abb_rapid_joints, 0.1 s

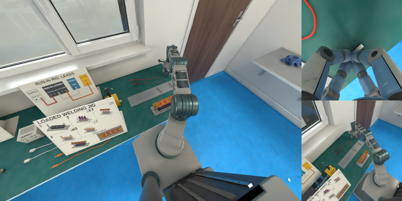R joints 46 -24 73 38 4 67 64, 681 -337 31, 2 -4 -100, 1 -100 4, 6, tips 0 -12 158, 11 0 158, 0 13 158, -11 0 158. Torso joints 539. Base. Head -23 57. Camera 5 136 767, 50 -21 -84, -39 -92 0
MoveAbsJ [45.9,-23.7,73.0,38.3,3.6,66.7,64.0], vmax, fine, tool0;
g_MoveTo 5.7;
Set_thumb [0.0,-12.1,157.9];
Set_index [11.0,0.0,158.3];
Set_middle [0.0,12.5,158.2];
Set_ring [-10.9,0.0,158.3];
Set_torso [539.1];
Set_base [0.0,0.0,0.0];
Set_head [-22.8,57.3];

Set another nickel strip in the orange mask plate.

MoveAbsJ [50.1,-29.3,69.0,40.5,3.8,68.6,62.7], vmax, fine, tool0;
g_MoveTo 0.0;
Set_thumb [0.0,-9.2,156.4];
Set_index [7.7,0.0,156.7];
Set_middle [0.0,8.8,156.4];
Set_ring [-7.4,0.0,156.7];
Set_torso [540.0];
Set_head [-22.8,57.2];
